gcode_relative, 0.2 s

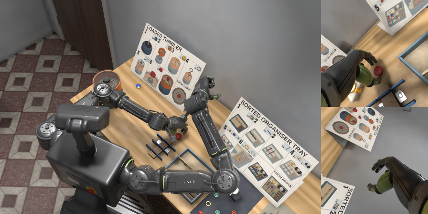R 499 -330 358, 64 -54 -55, 64 77 0, 46, tips 15 16 124, 24 77 125, 6 77 126, -10 40 66, -21 39 60. L 416 -211 33, 3 -2 -100, -86 50 -4, 48, tips 15 -15 125, 24 -78 126, 6 -78 125, -10 -40 66, -21 -39 59. Base. Camera -410 -533 1522, 51 26 -82, 44 -90 -1

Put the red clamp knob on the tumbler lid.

T1 G91 G1 X0.0 Y0.0 Z0.0 A0.0 B0.0 C0.0 S45.4
T2 G91 G1 X0.0 Y0.1 Z-12.6 A0.0 B0.0 C0.0 S47.6
